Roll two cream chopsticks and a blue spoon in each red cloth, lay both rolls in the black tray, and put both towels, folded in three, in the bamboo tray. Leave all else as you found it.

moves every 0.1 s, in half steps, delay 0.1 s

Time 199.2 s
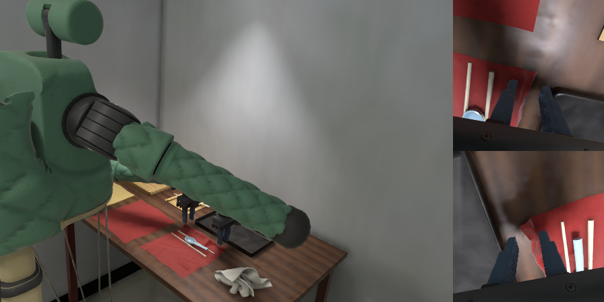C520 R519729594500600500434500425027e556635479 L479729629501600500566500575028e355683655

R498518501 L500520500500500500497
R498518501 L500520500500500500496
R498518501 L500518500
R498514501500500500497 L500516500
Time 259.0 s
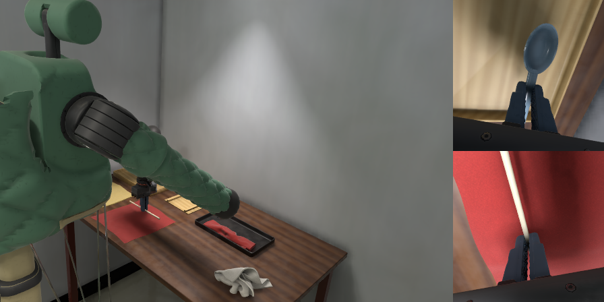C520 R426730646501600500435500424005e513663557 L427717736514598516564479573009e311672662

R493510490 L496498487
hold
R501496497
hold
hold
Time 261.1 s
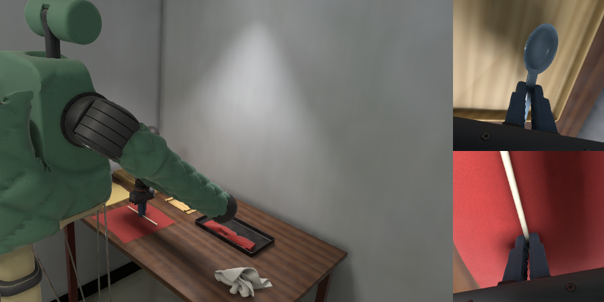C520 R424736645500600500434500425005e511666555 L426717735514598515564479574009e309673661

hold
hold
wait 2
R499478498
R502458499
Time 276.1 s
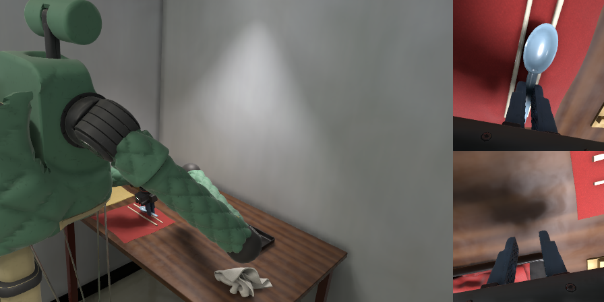C520 R479722623500600499425500566029e530671508 L435731641512598513565482574009e304695628

L501508497
L499504498
L499500498
hold
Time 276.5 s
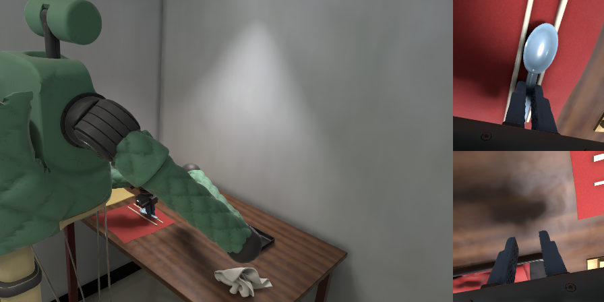C520 R479722623500600499425500566029e530671508 L436733641512598513565482574009e304696628

hold
L499498498
L499498498500500500509
hold
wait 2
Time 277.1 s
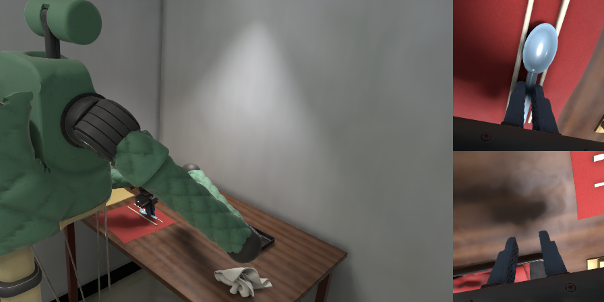C520 R479722623500600499425500566029e530671508 L436734641512598513565482574018e304696628

hold
hold
hold
hold
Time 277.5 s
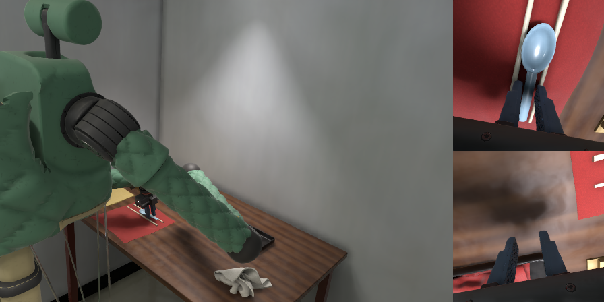C520 R479722623500600499425500566029e530671508 L436734641512598513565482574018e304696628

L498480496e508502498
R497498499 L496462496e510502502
R496498502 L494458496500496500500
R495498503 L493462499497490499503
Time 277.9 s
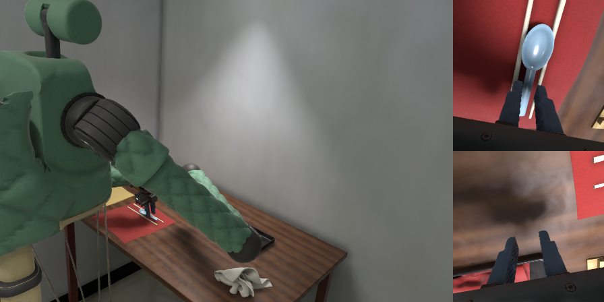C520 R479722623500600499425500566029e530671508 L435730641512598513565482574018e304696628

R493496504 L494476505496482500500
R492498506 L492484511496474500500
R490500507 L488490517496470500500
R488500508 L486492521496470500500
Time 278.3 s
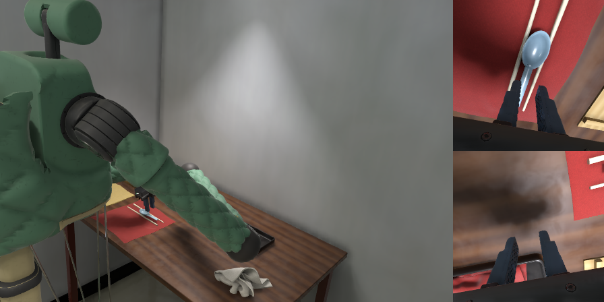C520 R477722624500600499425500566029e529672510 L434724642511599512554484583021e305697626

R488500508 L485492523496470500500
R489500510 L483492529496470497504
R487500511 L483492533496470497500
R487500511 L483494533496470500500
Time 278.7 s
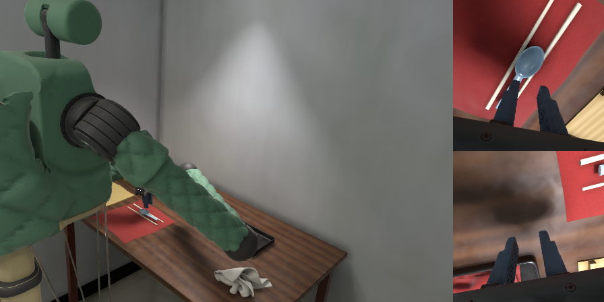C520 R475723627500600499425500566029e528673513 L430723648509599510533487593025e305699622

R487502511 L482496531496470500500
R487502511e495500521 L483496533496470500500
R487502509e494498519 L485496532496470500500
R487502511 L486496529496470500503e518512482
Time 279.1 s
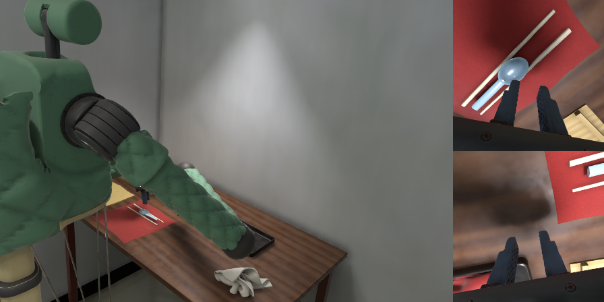C520 R472723629500600499425500566029e526673516 L427723656507599508511491599025e305700619

R487502511 L486496527497470499500
R487502511 L486498525498470501500
R487502509 L487500524496470502500
R487504509 L489502523496470502500
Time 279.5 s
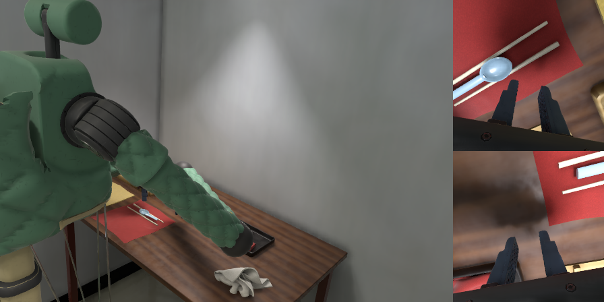C520 R469724632500600499425500566029e524674519 L424722662506600506488494599028e307702615

R487504511 L491502522498470501500
R487504511 L491504522498470501500
R487506511 L489506523498470501500
R487508511 L489508523496470502500
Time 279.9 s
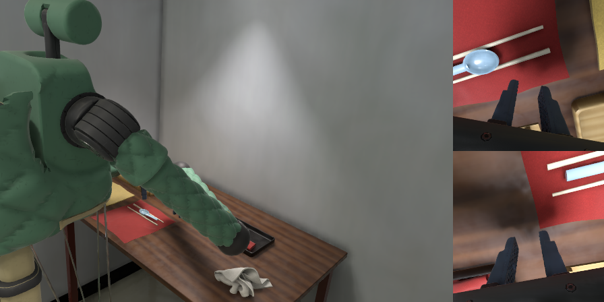C520 R467726635500600499425500566029e522675522 L421724668504600505466497594028e311705612

R485506510 L491510522496470502500
R485506510 L491510522498470501500
R486508512 L491512522498470501500
R486508512 L490514521499470503500
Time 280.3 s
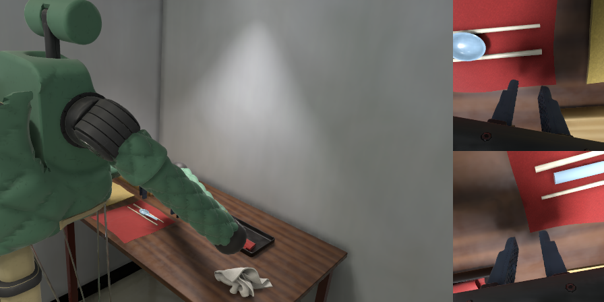C520 R463728638500600499425500566029e519676525 L419726674502600503445499584028e315707608

R487506509 L494512519499472503500
R488506508 L495512516498476501500
R492504506 L495508512498482501500
R493502504 L495506509498486501500
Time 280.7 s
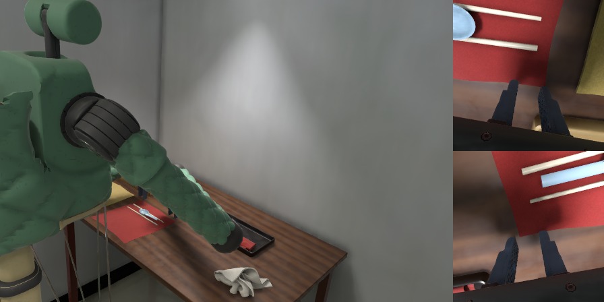C520 R461730641500600499425500566029e517678528 L418730678501600501429500570028e319708605

R496500502
hold
hold
hold
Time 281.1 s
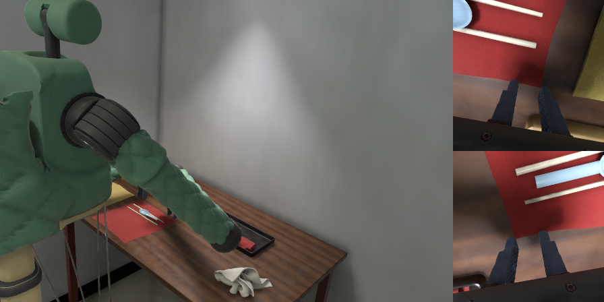C520 R460731642500600499425500566029e516678529 L417731680500600500425500566028e321709605

hold
R501502497 L501502497
R501506497 L501506497
R499512498 L499510498
R499514498 L499514498
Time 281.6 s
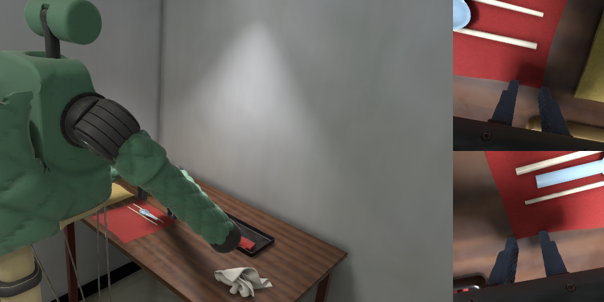C520 R460732642500600499425500566029e515678529 L417732680500600500425500566028e321709604

R498516496e499500503 L498516496
R500514496 L501512497
R501508497 L501508497
R501506497 L499506498
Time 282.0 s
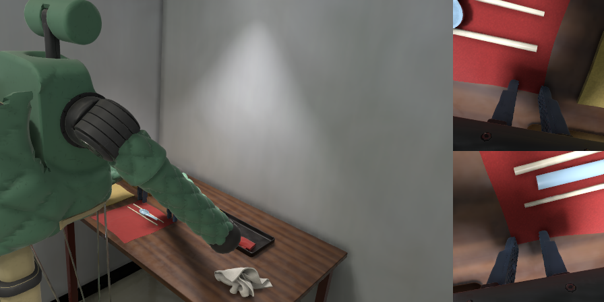C520 R460736642500600499425500566029e515679529 L417736680500600500425500566028e320709604

hold
R499500498500500500497
R499500498500500500509
hold
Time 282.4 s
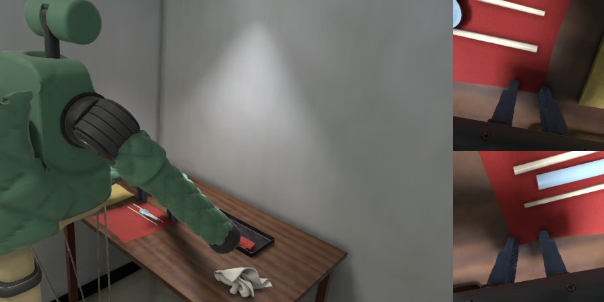C520 R460736642500600499425500566029e515679529 L417736680500600500425500566028e320709603

hold
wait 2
R499500498500500500496 L501502497500500500496
R497500499500500500493 L502502495500500500493
R496500500 L504502494
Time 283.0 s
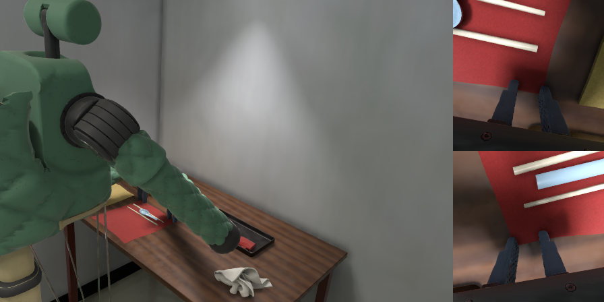C520 R460736642500600499425500566022e515679529 L417736680500600500425500566023e320709603

R497500499500500500495 L504502494500500500495
R497500499
R496500500500500500496 L502502495500500500496
R496500502 L504502494
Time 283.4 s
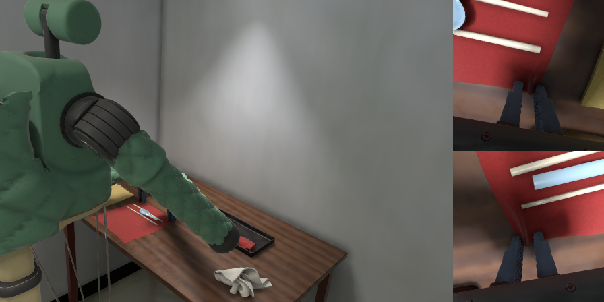C520 R459736642500600499425500566012e514679529 L418736679500600500425500566013e321709603

R498500501500500500497 L504502494500500500497
R497500499
R497500499500500500497 L502502495500500500497
R496500500 L504502494
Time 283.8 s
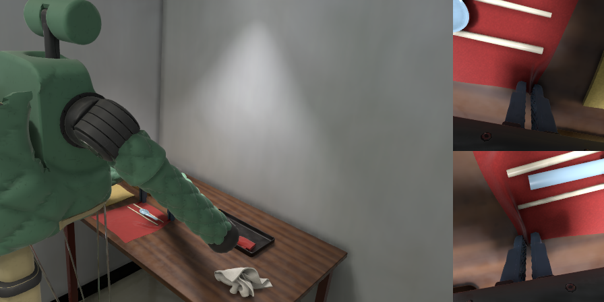C520 R458736643500600499425500566002e514679530 L418736679500600500425500566003e321709603

R496500500500500500497 L504502494500500500497
R498500501 L504502494
R498500501 L504502494
R499500498502500499504 L502502495500500500504
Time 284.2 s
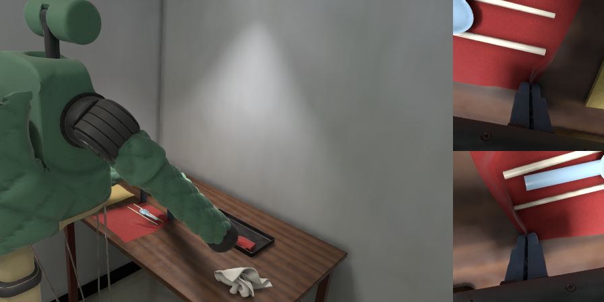C520 R458737644500600499425500566002e513679531 L419736678500600500425500566002e321710603

hold
R501500497500500500500
hold
hold
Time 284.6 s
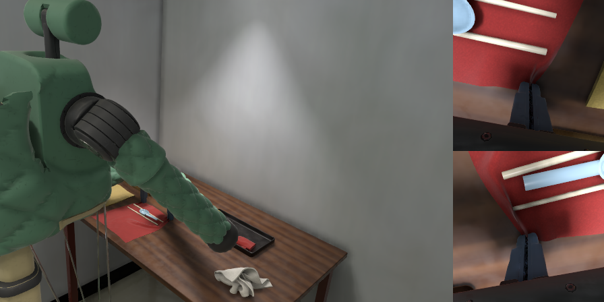C520 R457736644500600500425500566002e513679531 L419736678500600500425500566002e322710603

hold
R501494497503500496500 L500496496505500497500e505502493
R500488496508500494500 L500490496508500494500
R500480496512500492500 L498480496511500490500
R498476496514500488500 L497474495514500488500
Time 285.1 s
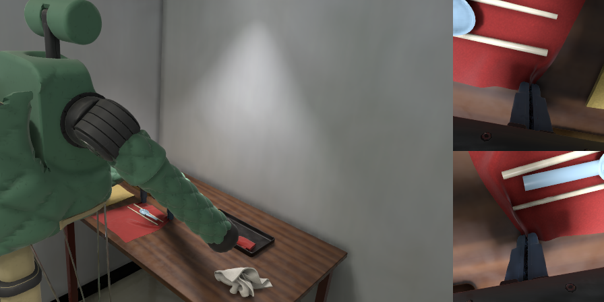C520 R458736644502600502425500566002e514679530 L419736678502600503425500566002e321710601

R498476496515500486500 L496476493516500488500
R497476495517500485500 L495478494517500485500
R494478492517500485500 L494480492517500485500
R492480488519500484500 L493480490519500484500
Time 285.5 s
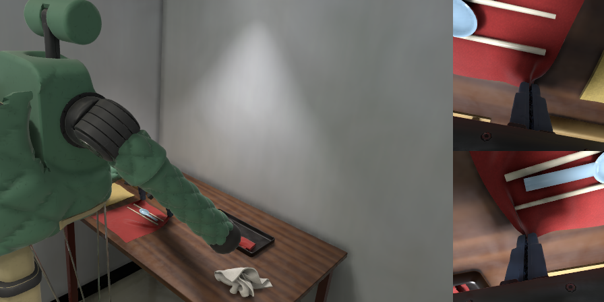C520 R457731643512598513425500566002e515679528 L418731677512598514425500566002e314710595

R492484488519500484500e509498491 L492482488519500484500
R491486487517500485500e507498492 L491484487519500484500
R491486487517500485500e502502490 L491486487519500484500
R490488485519500484500e501504488 L490488485519500484500
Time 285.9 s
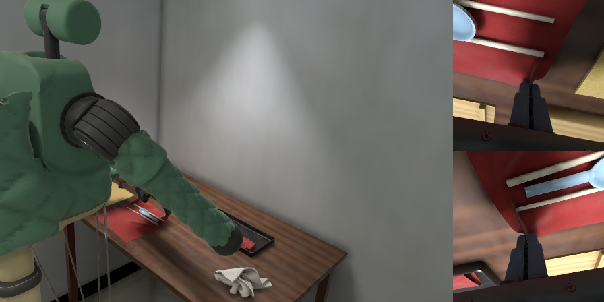C520 R455728641524593527425500566002e517679525 L417728675524593527425500566002e306710587

R488490484521500483500e499504489 L488488486521500483500
R488492484521500483500e497506490 L488492484521500483500
R488494486519500484500e497506490 L488494484519500484500
R490498485519500484500e496508491 L490498485519500484500
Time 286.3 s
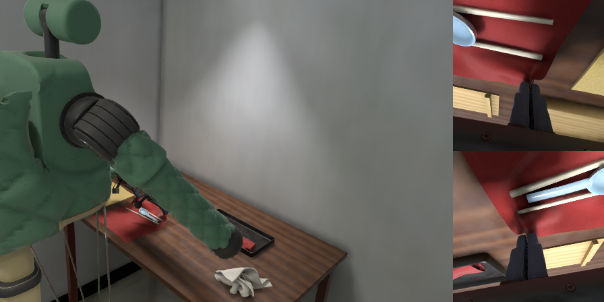C520 R453726638535585540425500566002e517680523 L414726672535584540425500566002e297708576

R490498485519500484500e495508489 L490498485519500484500
R489500483519500484500e493508490 L488500484519500484500
R488500486519500484500e492508493 L488500484519500484500
R488502486517500485500e493508495 L490502485517500485500
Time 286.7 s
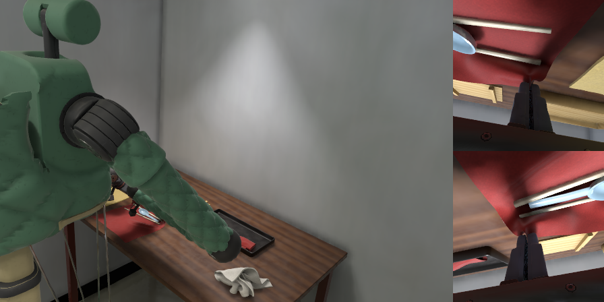C520 R450726635545574551425500566002e516681520 L412726669545573551425500566002e289705564

R488504486514500488500e493508495 L491504487516500488500
R492504488513500489500e493508495 L492504488514500488500
R493504490511500490500e494506496 L493504490511498490500
R496502493508500494500e497502499 L494502492508498494500
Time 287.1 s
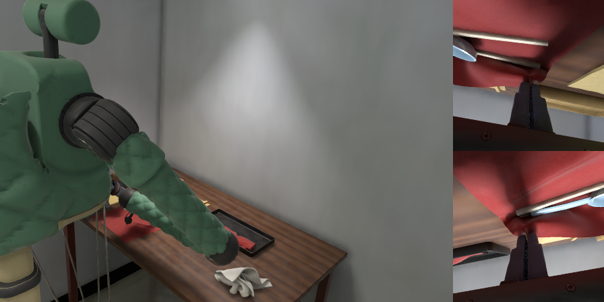C520 R448727633551563559425500566002e514683518 L409727667552562559425500566002e284703554

hold
hold
hold
R499498498
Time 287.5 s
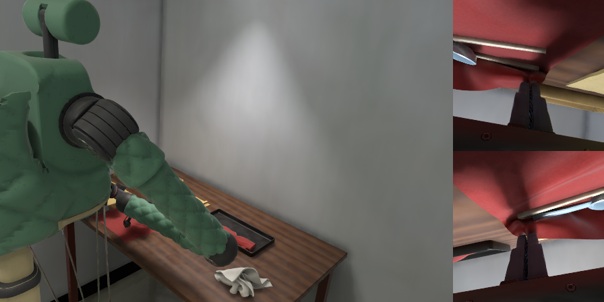C520 R447727632553559561425500566002e513684518 L409727666553558561424500565002e284702550

hold
hold
hold
R502498495
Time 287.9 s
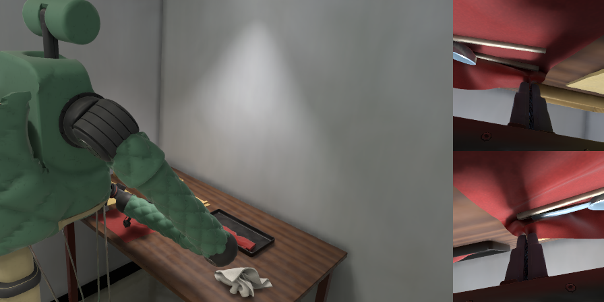C520 R447727632553559561425500566002e513684518 L409727666553558561424500565002e284702550

L497498499
R502498495
R502498495 L496498497
R502498495 L496498497
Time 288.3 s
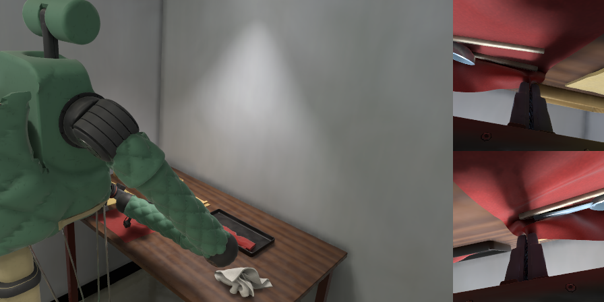C520 R448728632553559561425500566002e514684518 L408728666553558561424500565002e284702550

L497498499
R500498496
L499496498
hold
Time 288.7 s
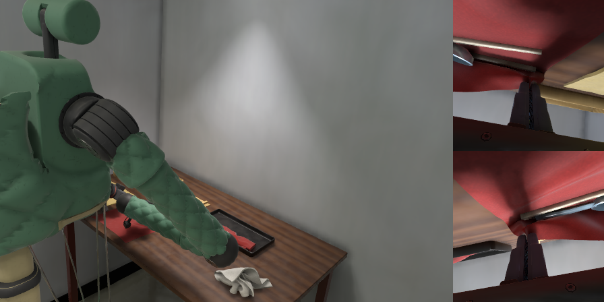C520 R448728631553559561425500566002e514684517 L408728666553558561424500565002e283702550

hold
hold
R498496496 L497498495
R496496493 L496498493
R493498490 L493496490
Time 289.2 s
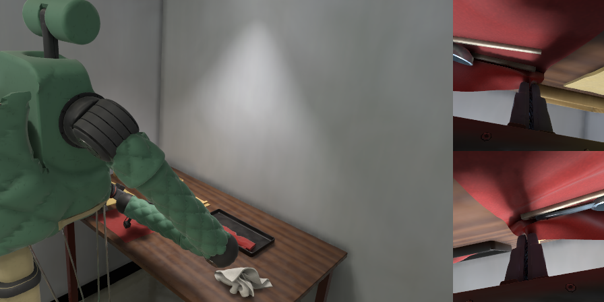C520 R448728631553559561425500566002e514684517 L407728666553559561424500565002e283701550

R492498488 L492496488
R492496488 L491498487
R492498488 L491498487
R492500488 L492498488
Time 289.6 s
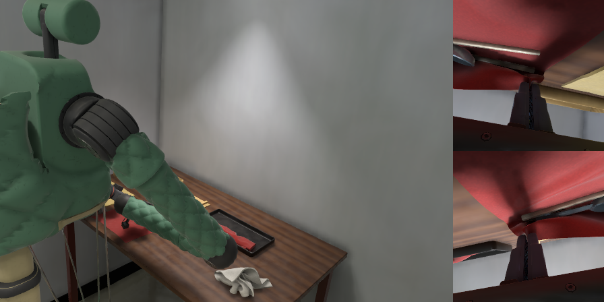C520 R446728629553559561425500566002e513685516 L406728664553558561424500565002e281700548

R491500487 L492500488
R492500488 L492500488
R493502490e499500503 L493500490
R496500491 L494500492
